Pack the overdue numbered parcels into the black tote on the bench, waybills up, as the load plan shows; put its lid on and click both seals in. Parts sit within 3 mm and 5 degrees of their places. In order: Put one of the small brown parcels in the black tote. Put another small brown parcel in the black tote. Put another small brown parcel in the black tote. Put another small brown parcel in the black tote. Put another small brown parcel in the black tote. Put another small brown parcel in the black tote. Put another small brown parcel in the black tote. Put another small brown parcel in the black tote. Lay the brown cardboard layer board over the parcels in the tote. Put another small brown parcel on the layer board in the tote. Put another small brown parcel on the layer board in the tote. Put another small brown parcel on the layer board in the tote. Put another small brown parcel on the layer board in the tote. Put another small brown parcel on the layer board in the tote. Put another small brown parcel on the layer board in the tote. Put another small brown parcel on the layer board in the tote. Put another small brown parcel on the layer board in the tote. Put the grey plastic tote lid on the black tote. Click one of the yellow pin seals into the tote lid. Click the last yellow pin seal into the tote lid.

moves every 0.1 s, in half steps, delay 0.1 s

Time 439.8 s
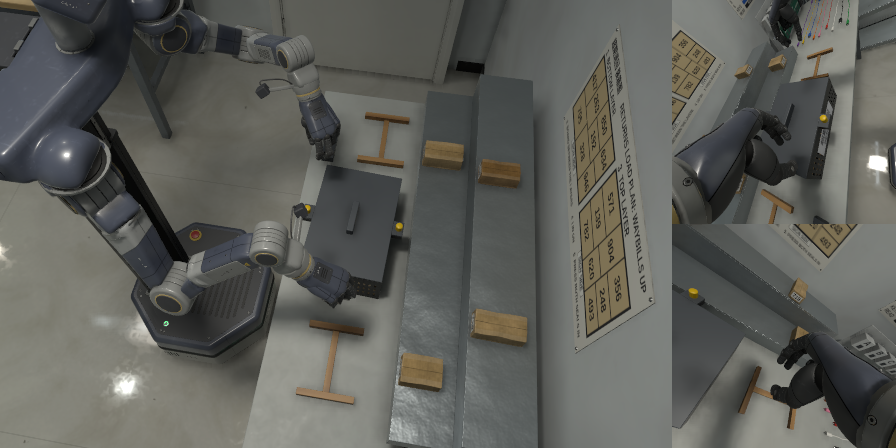C562 R498771353501600503597500474033t514523625i524571625m506570625r490540566l479539560e413769353 L489766445500600500450500587032t515477624i524430625m506430625r490459566l479461559e442755523

hold
hold
hold
hold
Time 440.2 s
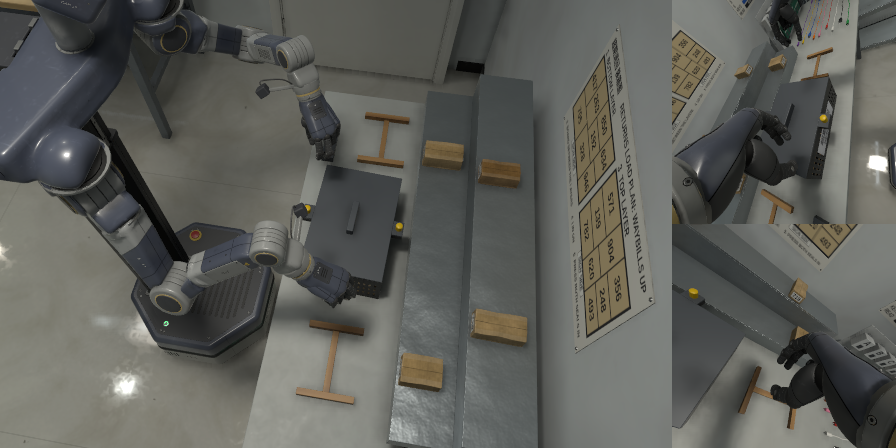C562 R498771353501600503597500474033t514523625i524571625m506570625r490540566l479539560e413769353 L489766445500600500450500587032t515477624i524430625m506430625r490459566l479461559e442755523

done
